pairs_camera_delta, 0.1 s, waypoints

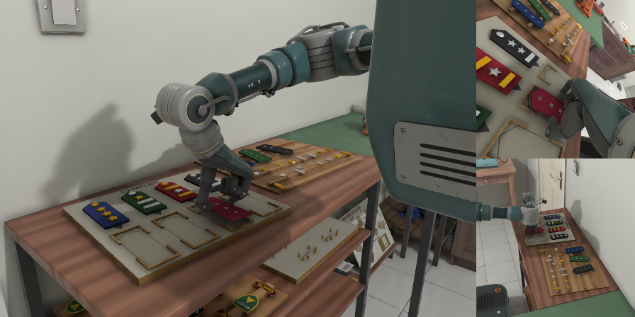R -32 95 680, -8 97 22, 72 -10 68, 26, tips 16 19 107, 16 75 108, 7 45 62, -10 42 56, -22 42 51. Base. Camera 1175, -1 -95 -30

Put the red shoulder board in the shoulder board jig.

position x=-4 y=+5 z=+2 rotation rx=+1.6 ry=-0.7 rz=+2.3 grip=-16 thumb thumb_x=+0 thumb_y=+10 thumb_z=-2 index index_x=+1 index_y=-9 index_z=-3 middle middle_x=+0 middle_y=+0 middle_z=+0 ring ring_x=+0 ring_y=+0 ring_z=+0 little little_x=+1 little_y=-1 little_z=+0 | base forward=+0 left=+0 turn_left=+0.0
